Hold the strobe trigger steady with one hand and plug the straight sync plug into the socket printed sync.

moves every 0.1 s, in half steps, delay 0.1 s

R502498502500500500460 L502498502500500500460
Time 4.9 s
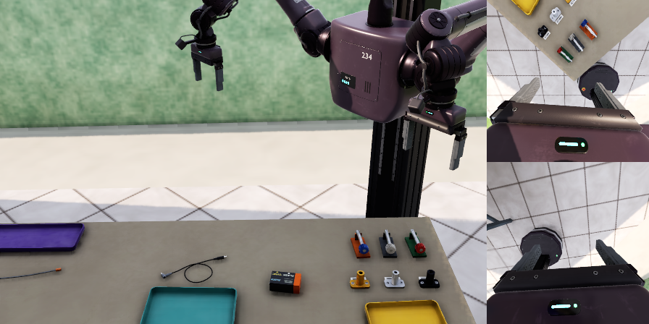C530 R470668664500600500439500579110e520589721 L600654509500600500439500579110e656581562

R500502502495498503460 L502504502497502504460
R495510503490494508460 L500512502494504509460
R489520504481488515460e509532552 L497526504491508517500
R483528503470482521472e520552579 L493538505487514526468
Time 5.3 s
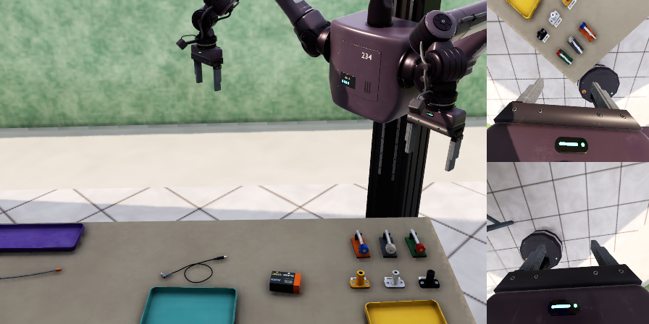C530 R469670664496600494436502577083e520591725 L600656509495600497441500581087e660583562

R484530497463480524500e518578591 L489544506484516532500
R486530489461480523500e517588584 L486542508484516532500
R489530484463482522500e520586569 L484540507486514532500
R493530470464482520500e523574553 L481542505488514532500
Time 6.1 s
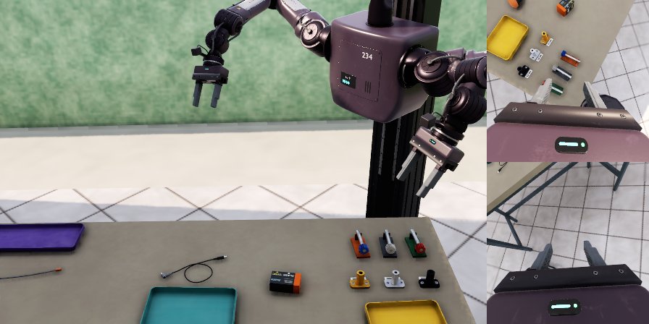C530 R466683652476575438415515551062e530618753 L591676511446583484463494593063e691614563

R537520401473492513500 L454534494492514531500
R539516397482496511500 L444532484493514525500
R541512398488498510500 L435530476494514521500
R545510400492500509500 L424528470497516514500
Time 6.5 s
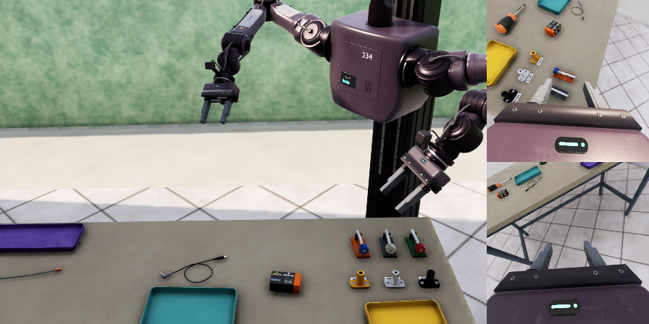C530 R475687626473559424411515543062e518633750 L577684508426567487476493597063e691622558

R546508403497502508500 L417524462497518508500
R546508403501502506500 L409522455496518501500
R546508403503504505500e434616396 L402520449497518495500
R546508405505506505500 L402520445498518491500
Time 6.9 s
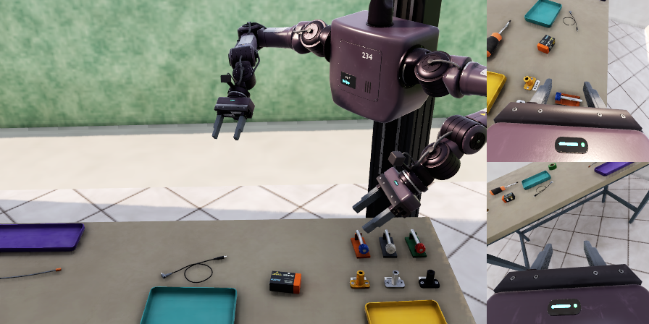C530 R484689607470557423411512544062e507653739 L559689499424565495489494599063e680634544

R546506407505504505500 L404518446496520487500
R547506413508504503500 L409516451495520485500e343554449
R544504419508506503500 L412514457495520485500e344510465
R539502430508506503500 L424512462494516487500e356478475
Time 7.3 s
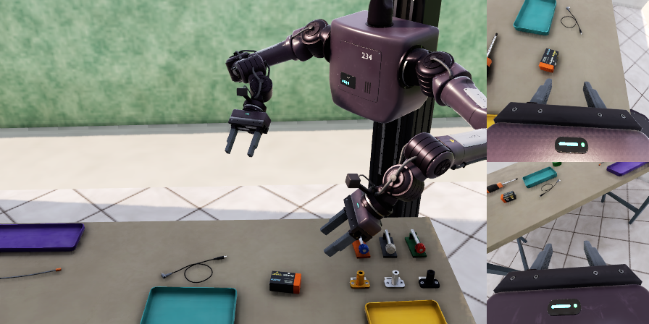C530 R494691586465560428412507548062e497670710 L538694487430572505504496600063e650653528

R532502449506504503500 L445508469496512489500e384464491
R525500462504502503500 L460504476496508491500e404464501
R522502468504504501500 L465504479495508493500e405464509
R518502467506504501500e500496435 L465506479495508493500e387462520
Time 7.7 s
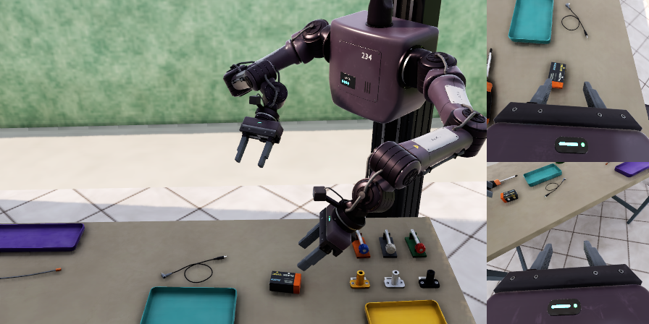C530 R500692574461562431414502551062e495674688 L526696480437577510514498599063e625647526

R516502470 L468512484498506491500e371462535
R512500478502502500500 L474506487497504493500e377464549
R511500484502502500500 L479490482494502499500e420476536
R510498488502502500500 L488488488494502499500e468488517
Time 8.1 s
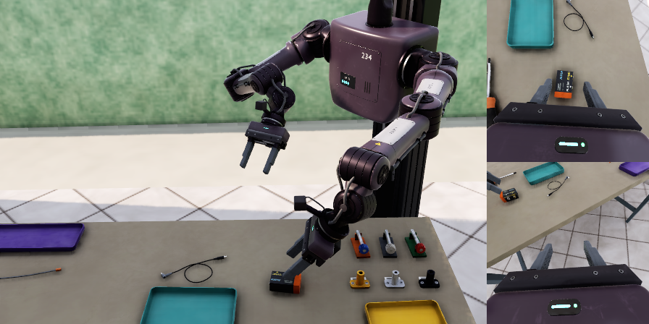C530 R503693568460564434415500553062e496674677 L519698475441580512519499598063e600638532

R509498494 Le495498503
L505504505500500498500
hold
hold
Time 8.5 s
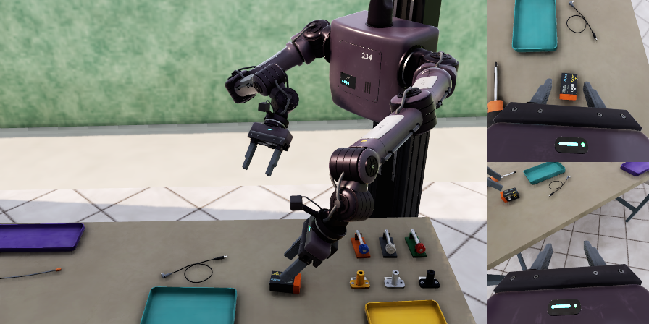C530 R505693566459564435415500553062e497673673 L518698474442581512520500598063e596636534

hold
hold
hold
R501496506
hold
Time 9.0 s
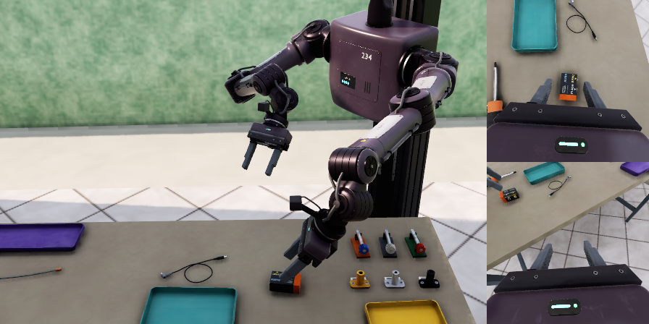C530 R504693566459564435415500553062e497673673 L518698474442581512520500598063e596636534

hold
hold
L499510508
L494524511
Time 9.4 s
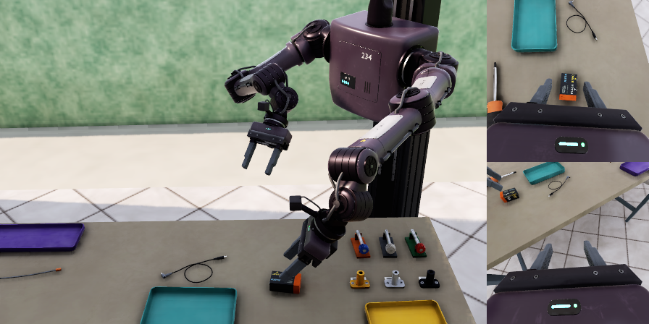C530 R504693567459564435415500553062e497673673 L518698474442581512520500598063e596636534

L492534513
L494538511
L496532509
L499522508
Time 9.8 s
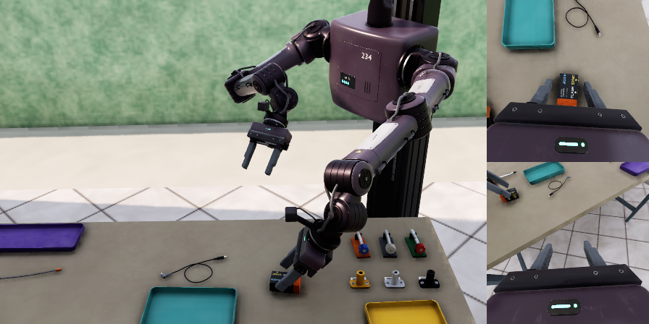C530 R504693567459564435415500553062e497673673 L515707475443581512520500598063e594641535

hold
L503500507
L503498507500500500465
hold
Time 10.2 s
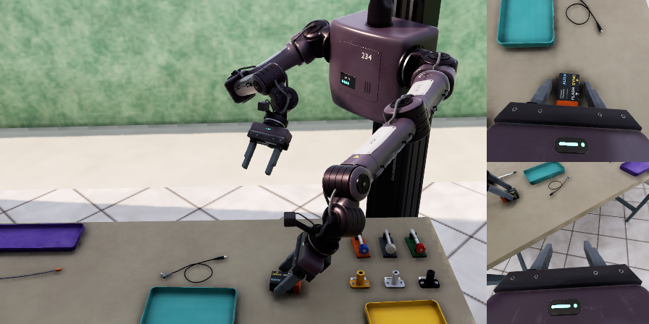C530 R504692567459564435415500553062e497673673 L515708475442581512520500598063e594642535

hold
hold
hold
hold
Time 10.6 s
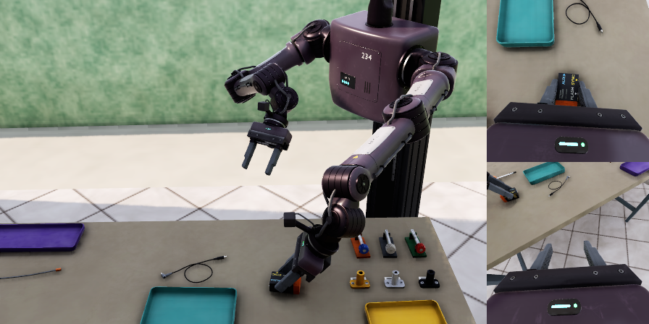C530 R504693567459564435415500553062e497673673 L515708475443581512520500598040e594642535

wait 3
L502490509
L502486511500496500500
L501492518500488500500e536500480
L502494525500484500500
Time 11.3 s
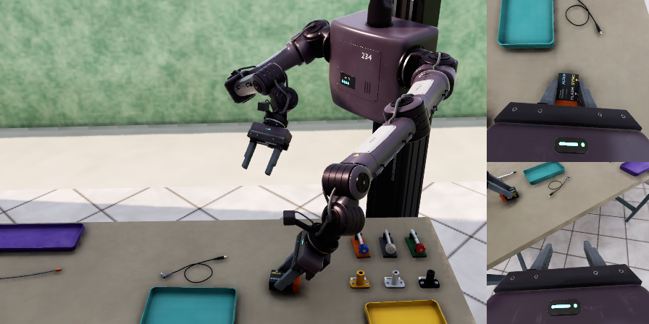C530 R504693567459564435415500553062e497673673 L515707475442581512519499598039e594641535

L504488525500484500500
L502486523500484500500
L497490528500478500500
L492496541500466500500
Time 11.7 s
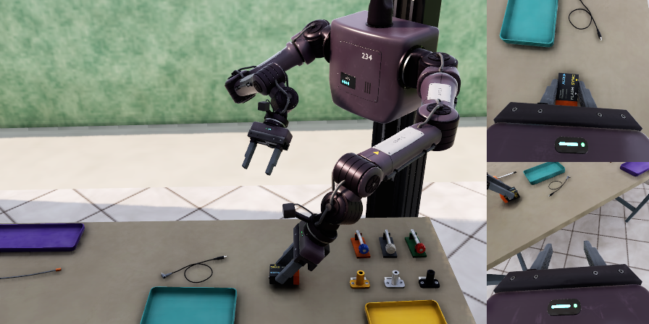C530 R505692567459564435415500553062e497674673 L515706479442581504506500600039e610644528

L491498551500458502500
L491496557500450502500
L492496566500442500500
L489498569500440500500
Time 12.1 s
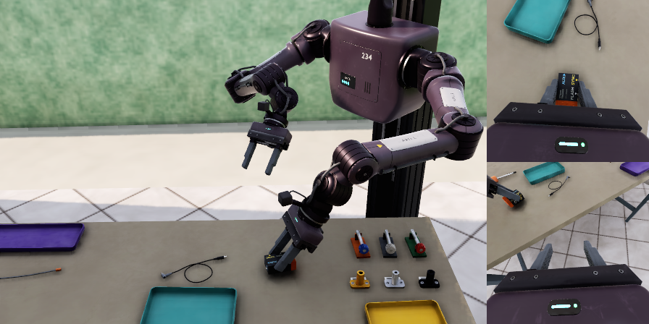C530 R504692567459564435415500553062e497674673 L513705490444581482469500595039e623650526

L489498569500438500500
L492498568500438500500e439504513
L494498566500438500500e419502522
L496502556500450500500e420504526
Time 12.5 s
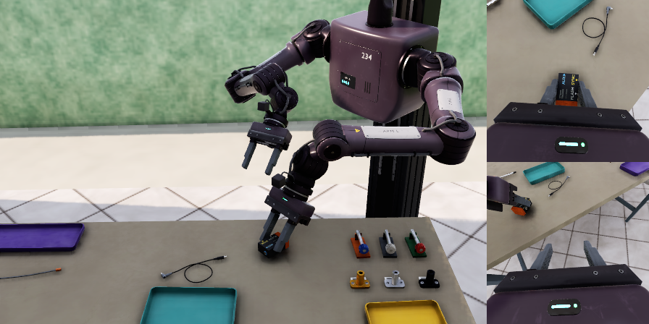C530 R504693567459564435415500553062e497674673 L510705503456581461434500575039e616652527

L497510538500468498500e439502521
L501512518500482498500e463506515
L501510506500492500517e484506507
L501506504
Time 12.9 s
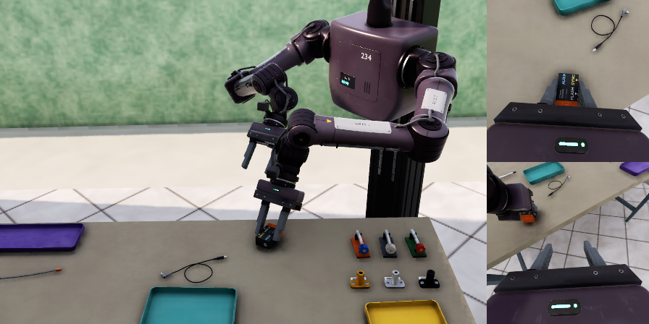C530 R504693567459564435415500553062e497674673 L509707512469581450415500553039e604653531

hold
L502500502
hold
hold
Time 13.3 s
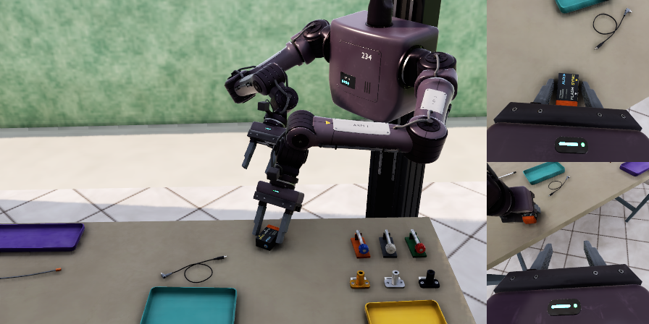C530 R504692567459564435415500553062e497674673 L509708512469581450415500553056e604653531

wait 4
L504496503
hold
hold
L501494504
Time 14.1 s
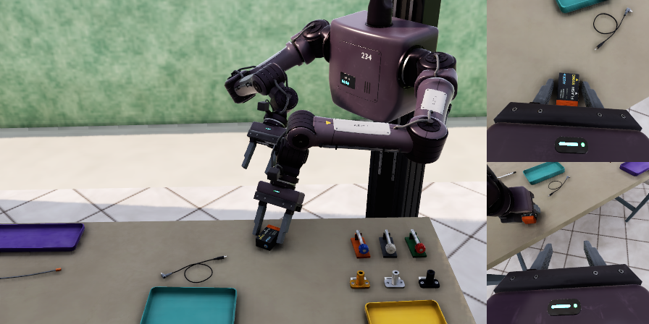C530 R504693567459564435415500553062e497674673 L510708512469581450415500553056e604653531

L503478507
L501460508500502500500e494474497
L486454501500514498500e492462499
L463460489503528496466e494472497
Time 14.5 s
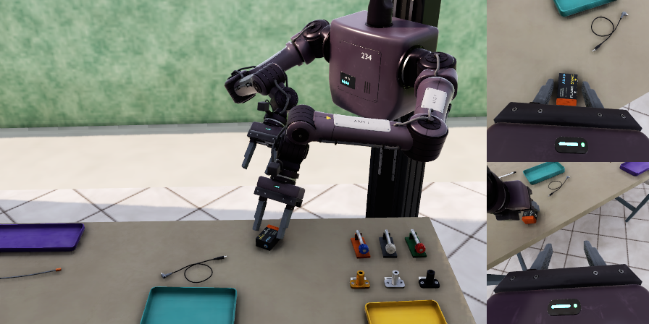C530 R504693567459564435415500553062e497674673 L510704513468581450416500554056e604651531

L437480476505546497500e487484506
R502500498 L417498464505558495500
R505500485 L418502460503558496500
R507502471 L427504468503552496500e440478530
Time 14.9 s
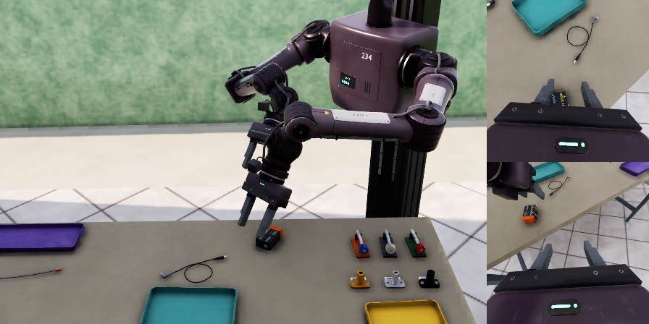C530 R504693566459564435415500553062e498674672 L494700506456584468441500581039e598645533

R511504461 L440504473503544496500e425470543
R515506450 L455498479500534498500e426476549
R517506442 L468502488500524498500e422484561
R519508432 L477500490500518500500
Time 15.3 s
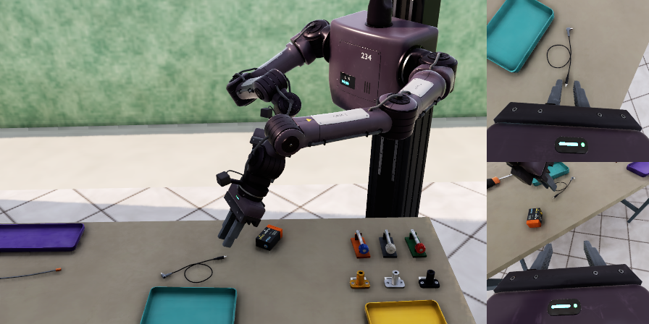C530 R506694557459564435415500553062e499673666 L483701501451586483466500594022e586640540

R521510418 L489494496498510502500
R525512407e527474430
R529512400e532466425 L508498503
R526512405e537470430
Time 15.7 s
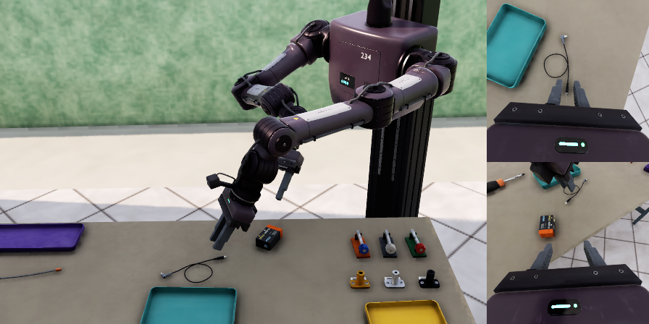C530 R511697536459565435415500553062e506668648 L479700499450586487475500597022e577639548

R520508426e535474443
R513504454
R506500481
R502498498
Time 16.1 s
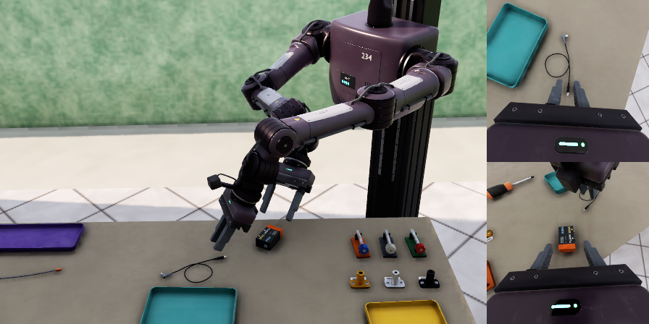C530 R515699522459564435415500553062e512664640 L479701499450586487475500597022e577639548

hold
R502498502
hold
hold
R502498502
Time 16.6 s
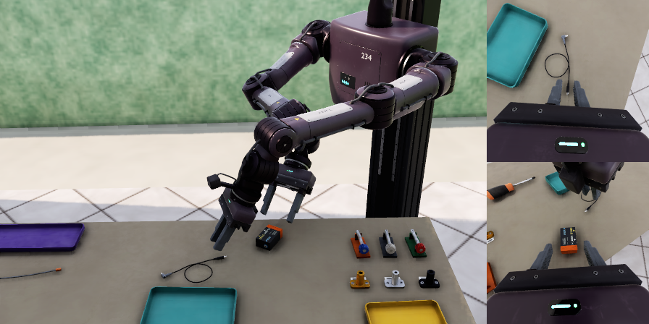C530 R515699521459564435415500553062e512664639 L479701499450586487475500597022e577639548

hold
R502500502
hold
R502498502
hold
R500500502 L505500507
R496510499 L505510507
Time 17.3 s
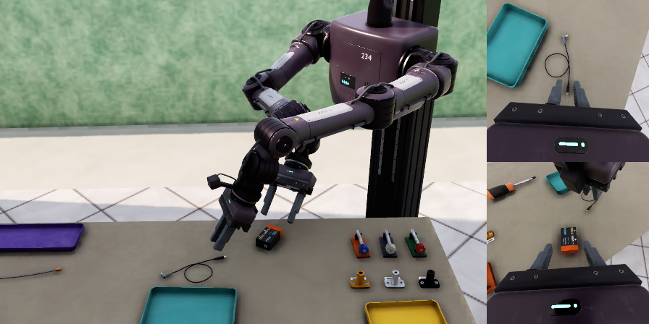C530 R516700521459564435415500553062e512664639 L479701499450586487475500597022e577639548

R493522495500502500500 L504522509500502500500
R491532492 L504532509500504500500
R493534493 L504536509500504500500
R494528497 L504530509
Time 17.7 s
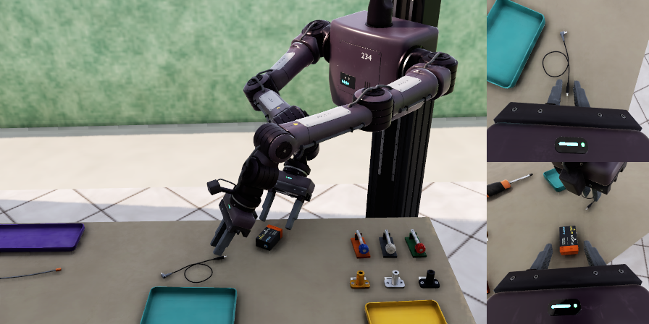C530 R514705520459564436416500554062e513665638 L479705499450586488476500597022e576641549

R496518499 L504518509e495512507
R498506502 L507512507e498508502
L509506508e498508502
L507502507e495504505
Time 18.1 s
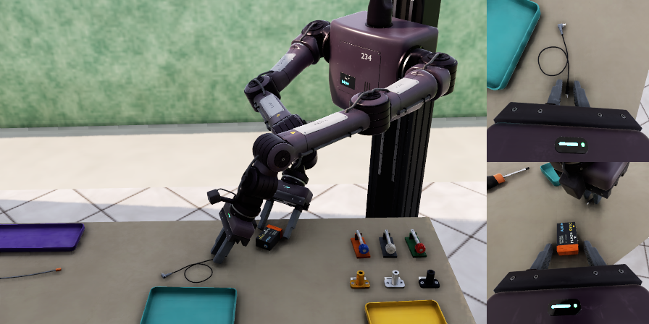C530 R513709518459564435416500554062e514666638 L479711499450586488477500597022e576644549

hold
hold
R500500502500500500465 L507502507500500500478
hold
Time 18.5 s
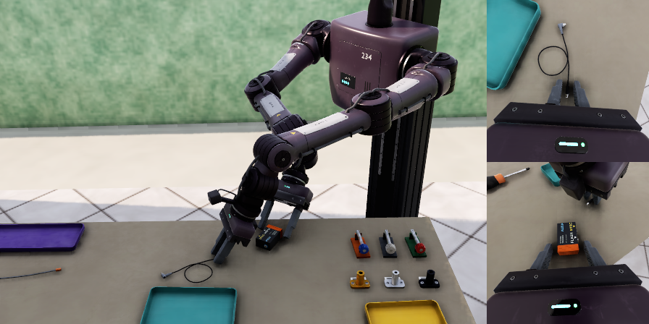C530 R513709519459564435416500554062e514666638 L479711499450586488477500597022e576643549

hold
hold
hold
hold
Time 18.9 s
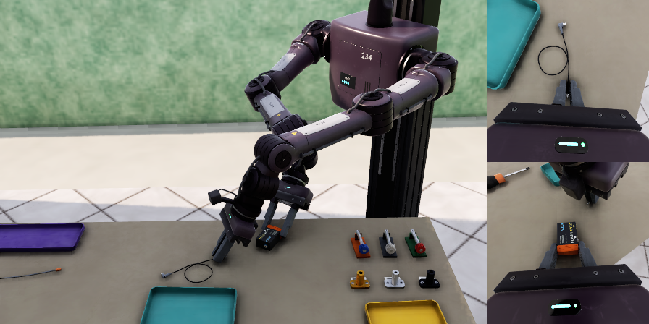C530 R513709518459564435416500554040e514666638 L479711499450585488477500597006e577643549

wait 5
R497498504
hold
hold
hold
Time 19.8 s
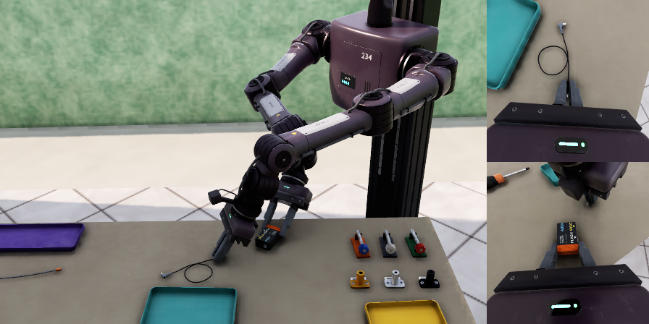C530 R513709519459564435416500554040e514666638 L479711499450585488477500597006e577643549

L507492507
L508480512500504500500
L514472521502518500500
L522472537504536501500
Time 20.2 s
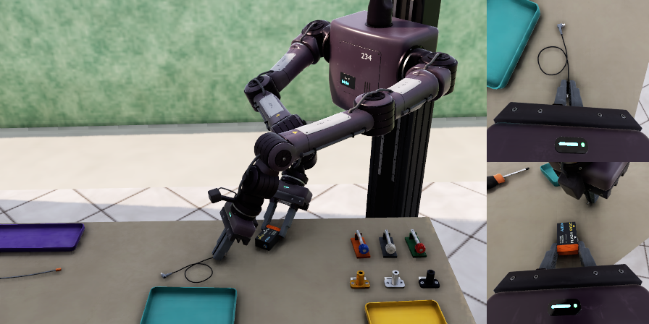C530 R513709518459564435416500554040e514666638 L479709500450586489478500598006e578642547

L527478550506548501500
L534488557508556499500
L536498559509558498500
L536504559509558498500
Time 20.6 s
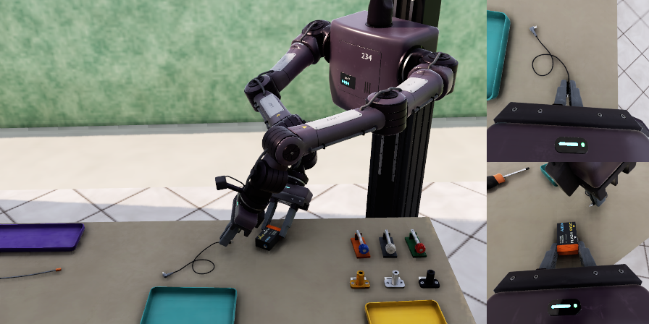C530 R513709518459564435416500554040e514666638 L485705510450585513518495598006e582639543

L535510551507552497500
L535510541504542499500
L530510526502526498500
L522510512502512498500
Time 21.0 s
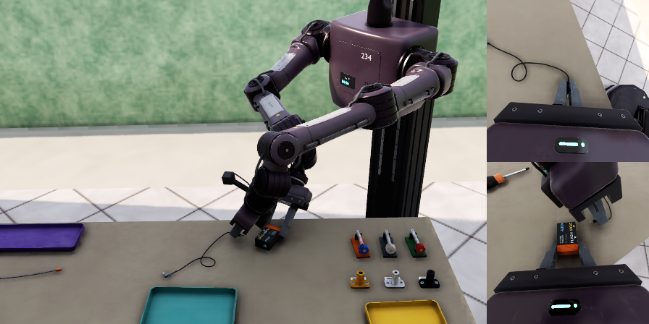C530 R513709519459564435416500554040e513666638 L491708519460585534551491585006e579638547

hold
hold
L505498505
L505498505
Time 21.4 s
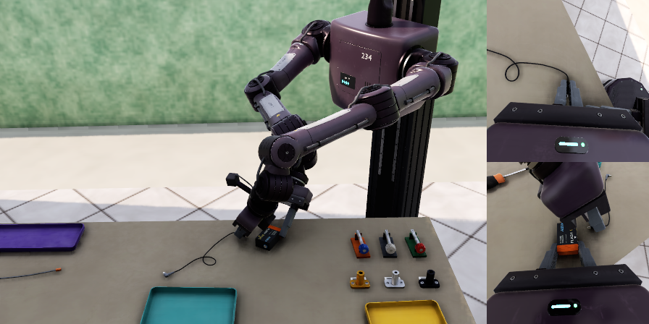C530 R513709518459564435416500554040e514666638 L493709519461585536554489584006e579639547

hold
hold
L505498507
L506498509
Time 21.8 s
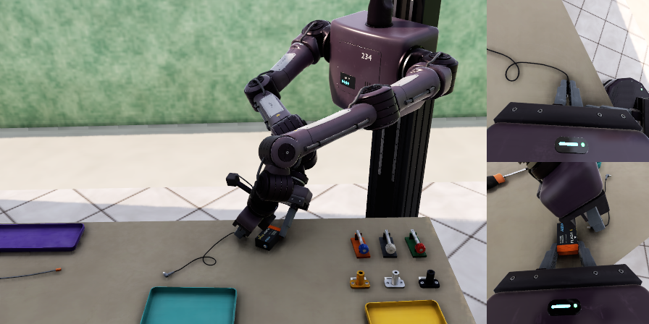C530 R513709518459564435416500554040e513666638 L493709519461585536554489584006e579639547

hold
hold
hold
hold
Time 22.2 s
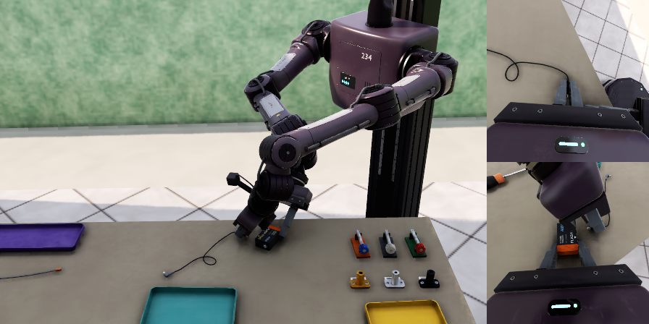C530 R513709518459564435416500554040e513666638 L493709520461585536554489584006e579639546

L505498507
hold
L509498504
L514500501
